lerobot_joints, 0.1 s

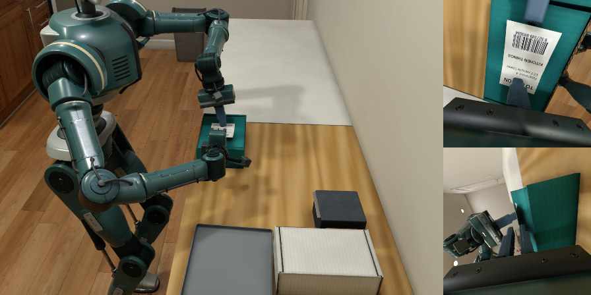R joints 36 45 -54 97 134 -54 4, 416 -52 954, -8 98 -17, 1 -17 -99, 12. L joints 87 27 -96 115 -108 86 5, 406 58 942, 21 2 -98, -97 -9 -21, 0. Torso joints 421. Base. Camera 607 -1213 1673, -13 83 -54, 99 16 0
{"right_j1.pos": 36.0, "right_j2.pos": 45.3, "right_j3.pos": -54.0, "right_j4.pos": 96.8, "right_j5.pos": 134.5, "right_j6.pos": -54.0, "right_j7.pos": 3.6, "right_grip.pos": 11, "left_j1.pos": 86.6, "left_j2.pos": 26.9, "left_j3.pos": -96.0, "left_j4.pos": 114.9, "left_j5.pos": -108.1, "left_j6.pos": 85.5, "left_j7.pos": 4.8, "left_grip.pos": 0, "t1.pos": 420.6, "forward.pos": 0.0, "left.pos": 0.0, "turn_left.pos": 0.0}

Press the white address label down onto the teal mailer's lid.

{"right_j1.pos": 37.2, "right_j2.pos": 50.0, "right_j3.pos": -52.8, "right_j4.pos": 97.6, "right_j5.pos": 138.5, "right_j6.pos": -56.9, "right_j7.pos": 3.0, "right_grip.pos": 47, "left_j1.pos": 86.5, "left_j2.pos": 27.1, "left_j3.pos": -96.3, "left_j4.pos": 114.6, "left_j5.pos": -108.0, "left_j6.pos": 85.6, "left_j7.pos": 4.5, "left_grip.pos": 0, "t1.pos": 419.1, "forward.pos": -0.1, "left.pos": 0.0, "turn_left.pos": 0.0}
